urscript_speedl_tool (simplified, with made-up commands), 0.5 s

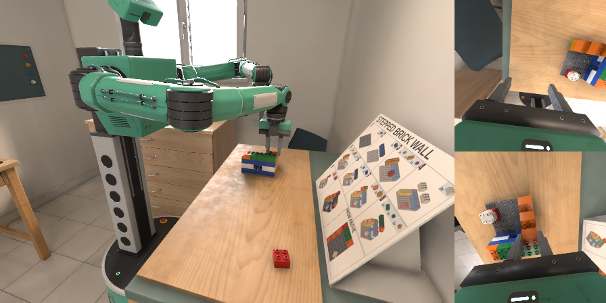R 173 309 762, 0 100 0, 94 0 -33, 31. L 146 246 987, 0 100 0, -33 0 -94, 80. Base. Camera 406, 0 37 93, 100 1 0

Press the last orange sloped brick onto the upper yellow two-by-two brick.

right: speedl(in_tool([0.000, -0.001, 0.023, 0.00, 0.00, 0.00]), a=5)
right: rq_move(255)
left: speedl(in_tool([-0.001, 0.000, 0.000, 0.00, 0.00, 0.00]), a=5)
left: rq_move(71)
set_base([0.000, 0.000, 0.000])
